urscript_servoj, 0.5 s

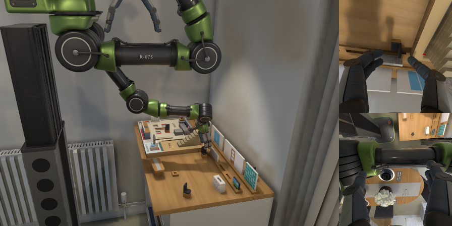R joints 5 80 131 3 109 -3, 243 -240 1590, 0 0 -100, 100 0 0, 126, tips 0 -75 146, 12 74 147, -12 74 147. L joints -14 28 59 -41 -91 -69, 653 158 939, 18 1 -98, -5 100 0, 53, tips 0 36 146, 12 -34 147, -12 -34 147. Torso joints 785. Base. Camera 169 -1037 1636, 21 90 -37, 97 -23 1
servoj([0.0795, 1.4037, 2.2893, 0.0538, 1.8942, -0.0441]) # right
rq_move(0) # right
set_thumb([0.000, -0.075, 0.146]) # right
set_index([0.012, 0.074, 0.147]) # right
set_middle([-0.012, 0.074, 0.147]) # right
servoj([-0.2470, 0.4897, 1.0356, -0.7117, -1.5891, -1.2007]) # left
rq_move(148) # left
set_thumb([0.000, 0.036, 0.146]) # left
set_index([0.012, -0.034, 0.147]) # left
set_middle([-0.012, -0.034, 0.147]) # left
set_torso([0.785])
set_base([0.000, 0.000, 0.0000])

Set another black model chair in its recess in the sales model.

servoj([-0.2460, 0.5461, 0.7968, -0.7171, -1.4572, -1.0772]) # left
rq_move(189) # left
set_thumb([0.000, 0.025, 0.146]) # left
set_index([0.012, -0.024, 0.147]) # left
set_middle([-0.012, -0.023, 0.147]) # left
set_base([0.000, 0.000, 0.0002])
